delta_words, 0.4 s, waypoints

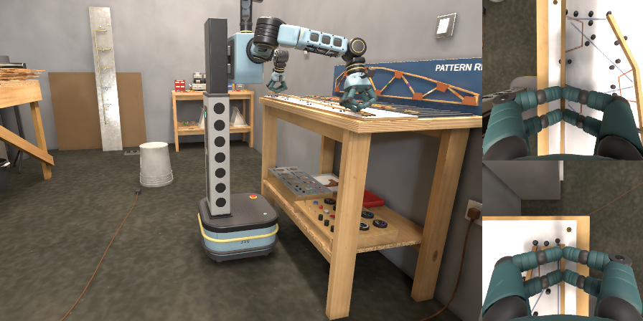R 410 125 1026, 8 94 -33, -97 0 -24, 0, tips 19 -7 108, 19 7 109, -19 7 109, -19 -7 109. L 212 107 1850, -8 94 33, 97 0 24, 0, tips 19 6 108, 19 -7 108, -19 -7 109, -19 7 109. Base. Camera 998, 0 28 96, 100 0 0

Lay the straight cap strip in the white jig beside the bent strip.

R right 5 down 1 away 1 cw 1t500501499i500499499m500497498r500503498 L right 2 away 1 cw 1t500498499i500502499m500503498r500497498 B500500500
